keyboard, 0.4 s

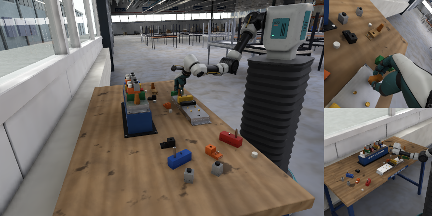R 99 382 1227, 0 100 0, -42 0 91, 14, tips 14 32 124, 23 60 125, 6 62 125, -10 43 56, -22 42 51. Base. Camera 1327, -1 37 93, 100 4 0

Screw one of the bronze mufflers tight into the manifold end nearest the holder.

> z4 thumb -2 -24 7 index 1 13 4 middle 0 12 4
